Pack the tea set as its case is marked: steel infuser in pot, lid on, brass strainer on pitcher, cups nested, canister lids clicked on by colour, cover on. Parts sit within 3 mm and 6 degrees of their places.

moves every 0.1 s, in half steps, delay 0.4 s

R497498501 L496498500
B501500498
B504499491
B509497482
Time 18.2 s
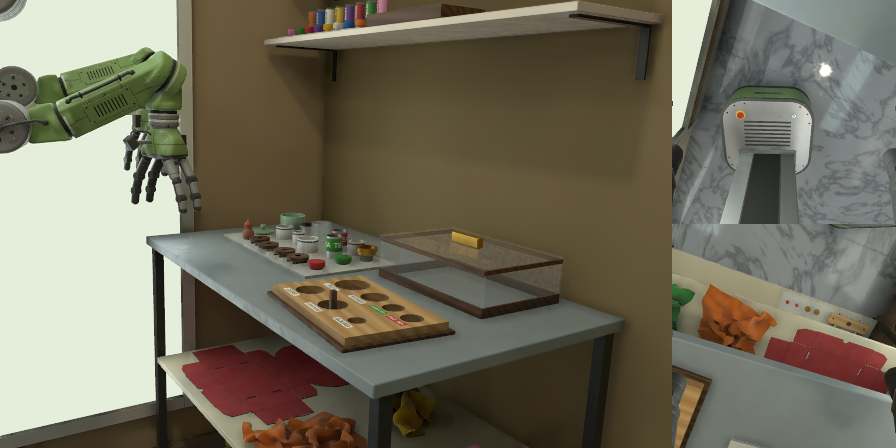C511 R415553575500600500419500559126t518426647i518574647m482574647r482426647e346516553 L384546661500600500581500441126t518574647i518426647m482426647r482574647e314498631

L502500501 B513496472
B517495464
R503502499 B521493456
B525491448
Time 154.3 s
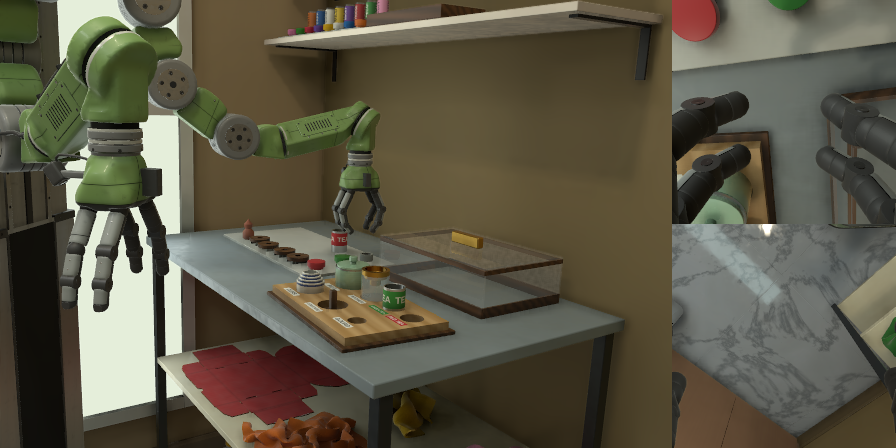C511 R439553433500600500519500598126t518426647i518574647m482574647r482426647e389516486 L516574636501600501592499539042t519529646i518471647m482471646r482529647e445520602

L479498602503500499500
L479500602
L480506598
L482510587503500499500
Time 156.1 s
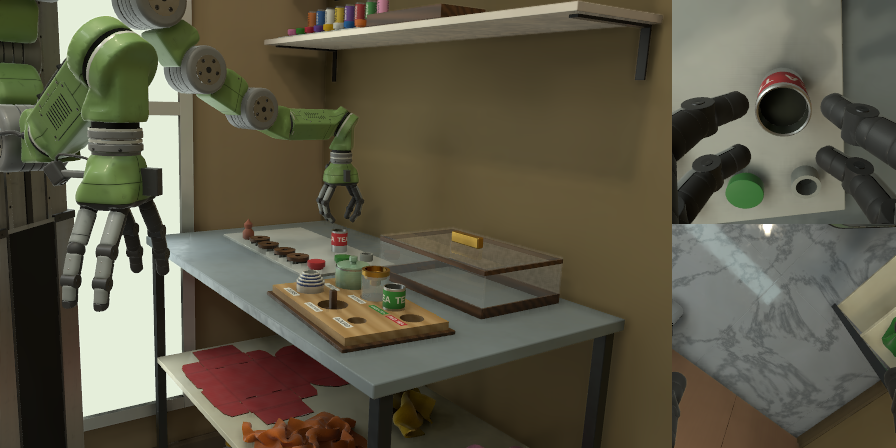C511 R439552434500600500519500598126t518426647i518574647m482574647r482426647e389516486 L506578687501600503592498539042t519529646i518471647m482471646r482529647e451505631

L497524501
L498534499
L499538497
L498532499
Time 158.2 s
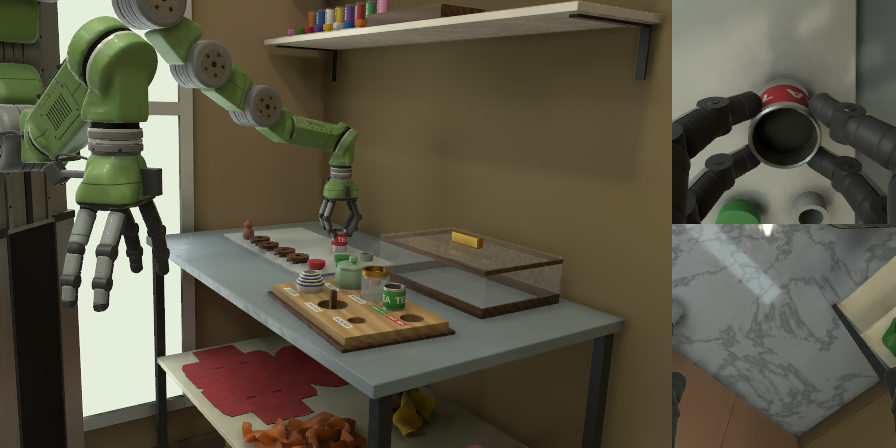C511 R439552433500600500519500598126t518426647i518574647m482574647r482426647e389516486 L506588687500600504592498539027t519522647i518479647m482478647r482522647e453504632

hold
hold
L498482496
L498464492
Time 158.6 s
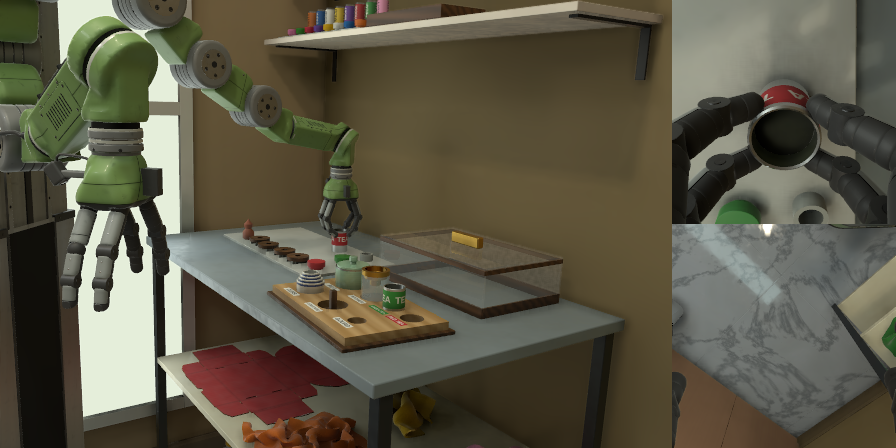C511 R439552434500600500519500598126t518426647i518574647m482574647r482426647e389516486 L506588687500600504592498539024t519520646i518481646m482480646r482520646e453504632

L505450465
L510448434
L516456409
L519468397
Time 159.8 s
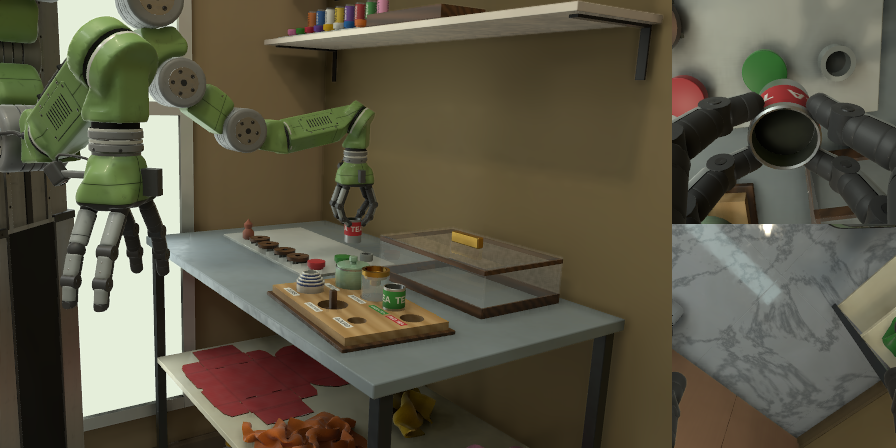C511 R439553433500600500519500598126t518426647i518574647m482574647r482426647e389516486 L514573649500600504592498539024t519520646i518481646m482480646r482520646e447517610

L521484393
L521486393
L520484395
L520484395
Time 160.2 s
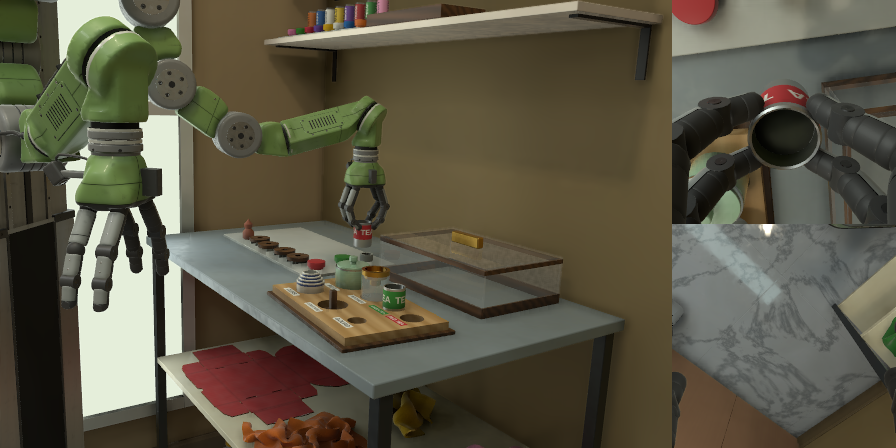C511 R439553433500600500519500598126t518426647i518574647m482574647r482426647e389516486 L520570626500600504592498539024t519520646i518481646m482480646r482520646e447519600

L520484395
L520484395
L520486395
L520486395
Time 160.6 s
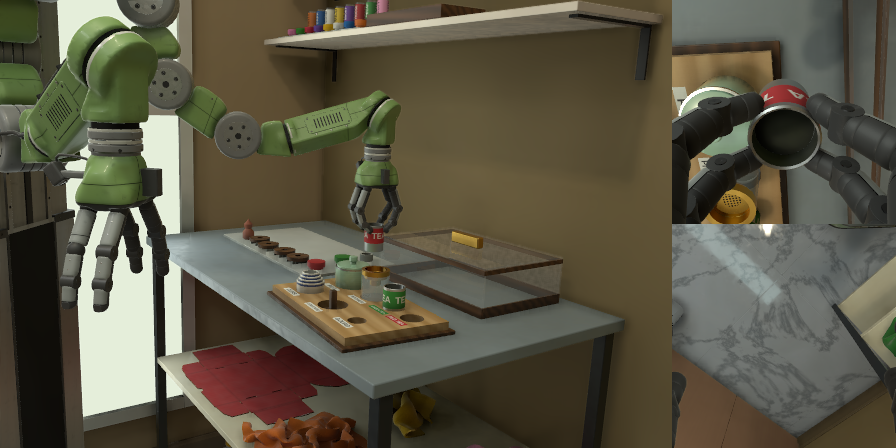C511 R439553433500600500519500598126t518426647i518574647m482574647r482426647e389516486 L525567603500600504592498539024t519520646i518481646m482480646r482520646e449518591

L521484393
L520486395
L520490395
L519500397
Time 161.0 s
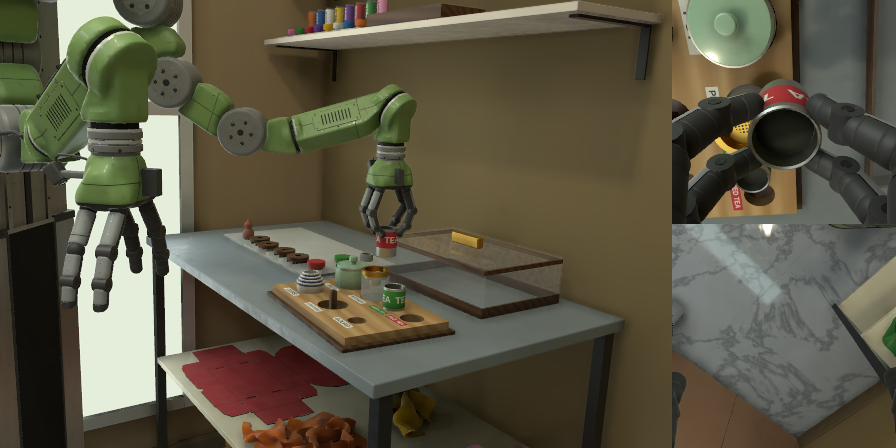C511 R439553433500600500519500598126t518426647i518574647m482574647r482426647e389516486 L531564577500600504592498539024t519520646i518481646m482480646r482520646e455515581

L519518399
L518538410
L512562439
L504580470
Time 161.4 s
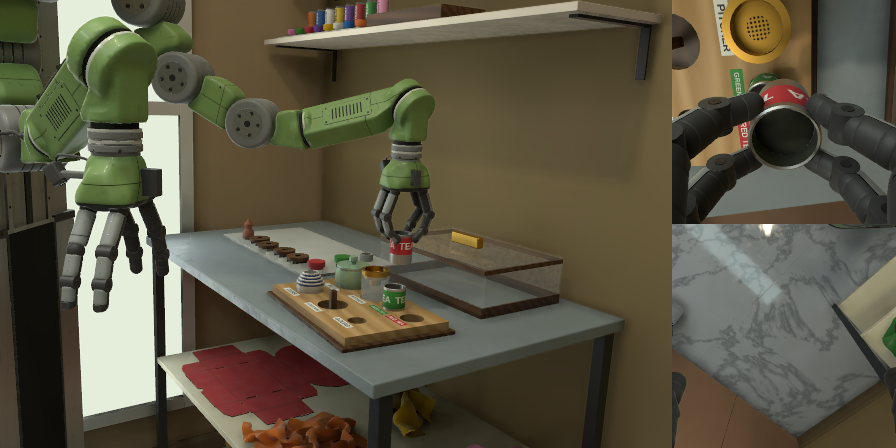C511 R439553433500600500519500598126t518426647i518574647m482574647r482426647e389516486 L536563557500600504592499539024t519520646i518481646m482480646r482520646e460511573

L499570490497500498500
L497546501
L499522506
L497508505
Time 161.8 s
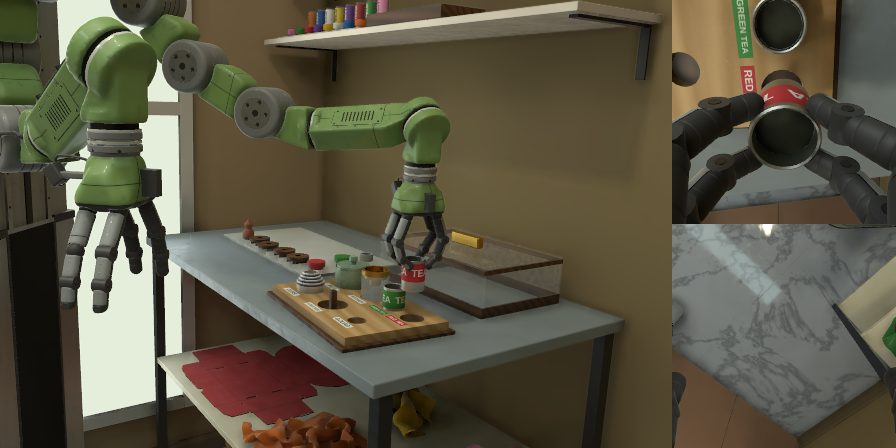C511 R439553433500600500519500598126t518426647i518574647m482574647r482426647e389516486 L540576540499600504592499539024t519520646i518481646m482480646r482520646e467505563

hold
hold
L499498502
hold
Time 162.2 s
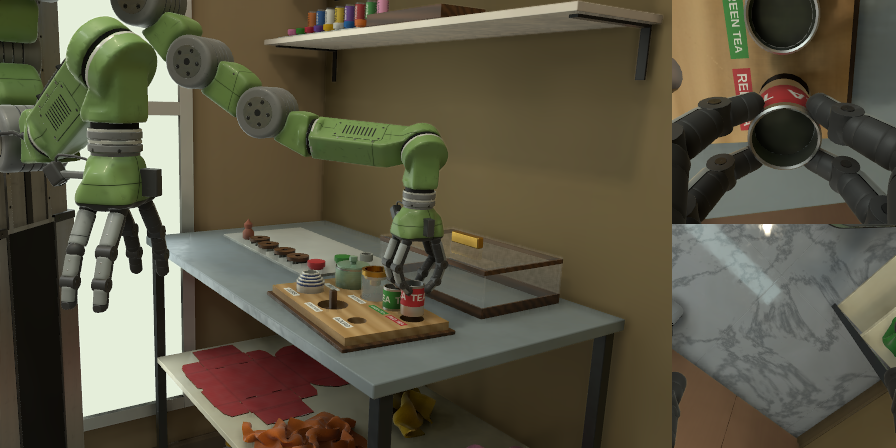C511 R439553433500600500519500598126t518426647i518574647m482574647r482426647e389516486 L540582540500600503592499539024t519520646i518481646m482480646r482520646e468506563

L498500503
L498502503
L498506503
L499506502
L497508501
L497508501
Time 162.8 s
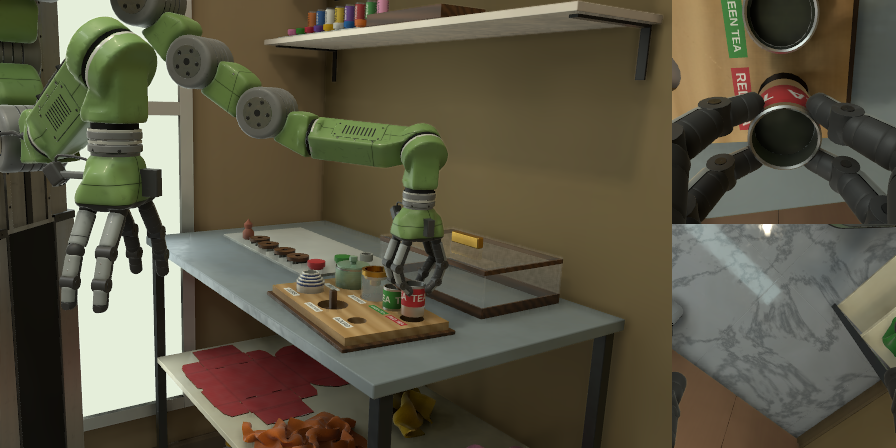C511 R439553433500600500519500598126t518426647i518574647m482574647r482426647e389516486 L540583540500600503592499539024t519520646i518481646m482480646r482520646e468506563

L496508502
L498508503
L498508503
L497508501
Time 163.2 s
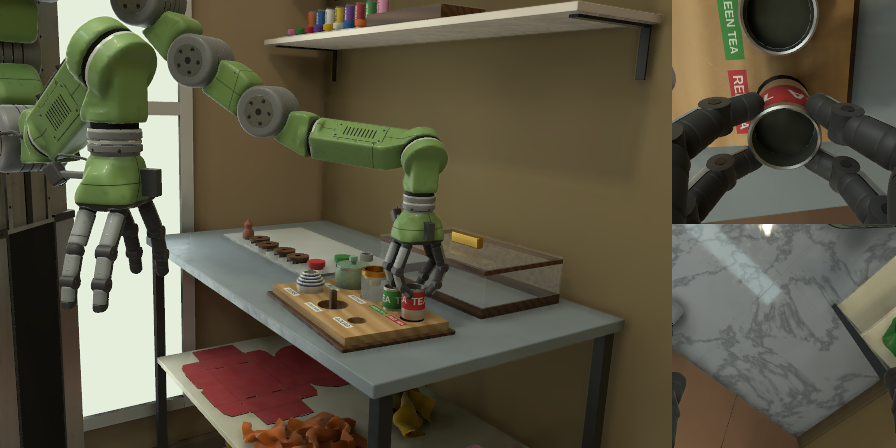C511 R439553433500600500519500598126t518426647i518574647m482574647r482426647e389516486 L540584540500600503592499539024t519520646i518481646m482480646r482520646e468505563

L497508501
L497508501
L496506502
hold
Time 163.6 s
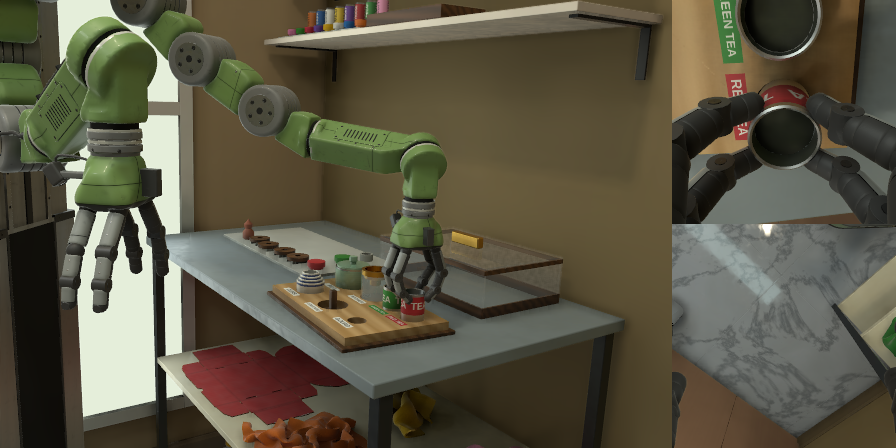C511 R439553433500600500519500598126t518426647i518574647m482574647r482426647e389516486 L540587540500600503592499539024t519520646i518481646m482480646r482520646e469504562

hold
Lt499493498i500512496m500511497r500488496
Lt500498499i500504499m500504499r500496499
Lt500501500i500499500m500499500r500501500
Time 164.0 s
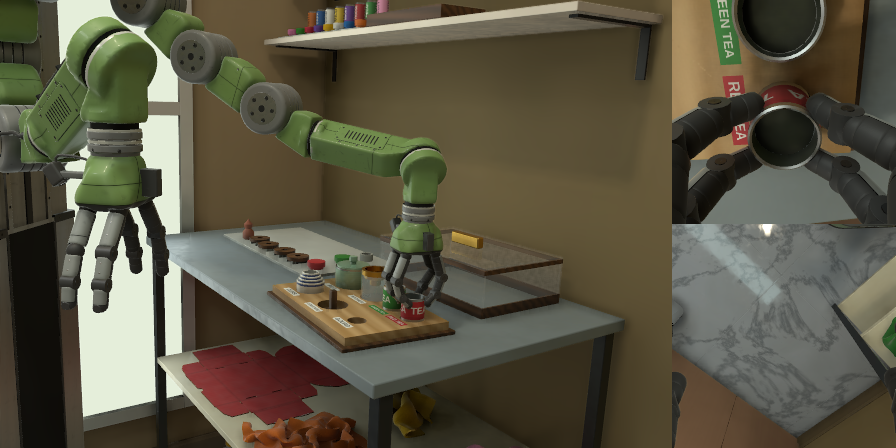C511 R439553433500600500519500598126t518426647i518574647m482574647r482426647e389516486 L540589540500600503592499539024t519520646i518481646m482480646r482520646e470504562

Lt500501500i500499500m500499500r500501500
Lt500501500i500498500m500498500r500501500
Lt500502500i500498500m500498500r500502500
Lt500506500i500493500m500494500r500506500
Lt500507500i500493500m500494500r500507500
Lt499504500r500505500
Lt499501501r500502500
L499494502
